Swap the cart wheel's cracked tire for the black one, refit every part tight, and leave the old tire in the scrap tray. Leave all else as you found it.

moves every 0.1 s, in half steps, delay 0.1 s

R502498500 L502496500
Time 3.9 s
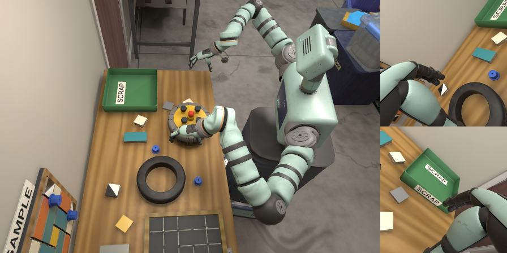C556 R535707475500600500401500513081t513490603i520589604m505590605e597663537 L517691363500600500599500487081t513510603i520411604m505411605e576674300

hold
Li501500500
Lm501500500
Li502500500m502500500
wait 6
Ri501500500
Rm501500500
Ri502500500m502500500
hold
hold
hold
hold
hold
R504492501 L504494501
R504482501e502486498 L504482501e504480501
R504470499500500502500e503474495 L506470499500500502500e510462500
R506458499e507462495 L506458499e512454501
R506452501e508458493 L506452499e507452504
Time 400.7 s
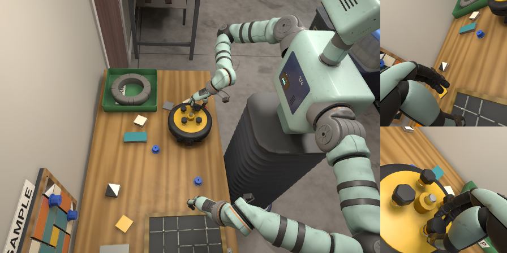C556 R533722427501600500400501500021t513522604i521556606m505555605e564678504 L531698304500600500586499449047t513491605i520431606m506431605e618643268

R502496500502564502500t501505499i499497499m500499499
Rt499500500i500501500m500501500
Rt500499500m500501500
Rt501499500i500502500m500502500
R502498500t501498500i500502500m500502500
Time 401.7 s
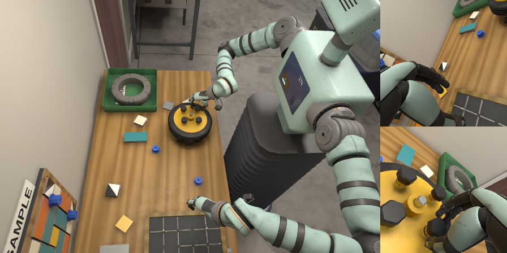C556 R533722426500600500406500533032t513517604i521562606m505561605e566691491 L531699303501600500586499449047t513491605i520431606m506431605e618643268

R501498504498398500500i499500499m501501500
R501496504498390500500
R502496502498390500500i499499500e501406570
R502496500498388498500
R502496500498394498500
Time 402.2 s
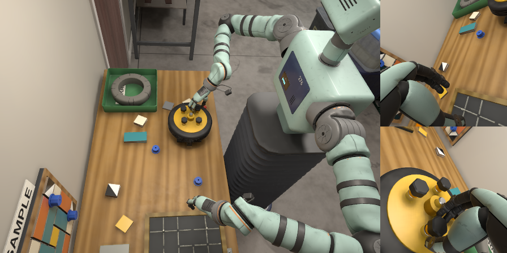C556 R533723427500600501419501441033t513517604i520562605m506562605e564669512 L531698304500600500586499449047t513491605i520431606m506431605e618643268

R500494500496402499500
R500496502496408499500e461416483
R497496503498412500500e463442474
R495494503500414500500
R498494500498406498500
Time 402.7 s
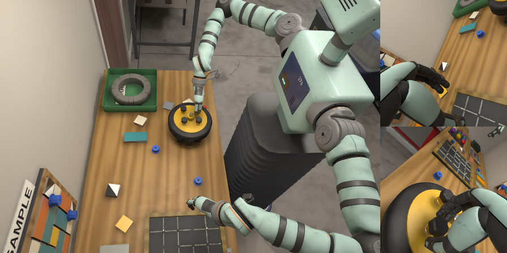C556 R532723427500600501497501400032t513517604i520561605m506562605e557649512 L531698304500600500586499449047t513491605i520431606m506431605e618643268

R502496498498396498500
R505496497498392500500
R502496498498390500500
R502496498500390500500
R502496498502392500500
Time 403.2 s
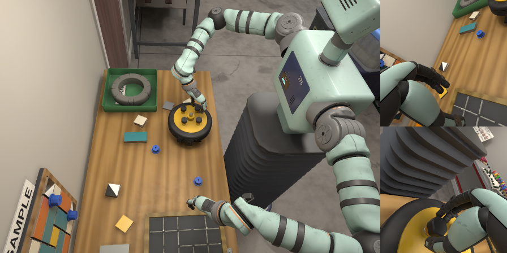C556 R532722427500600499582499443032t513517604i520561605m506562605e548654498 L531698304501600500586499449047t513491605i520431606m506431605e618643268

R502498500502390500500
R503498503502390500500t500501500i500498500m500499500e473488418
R503498503502392502500t500505500i500495500m500496500
R503498503502396502500i500495500
R503498503502432502500t500504500i500494500m500496500
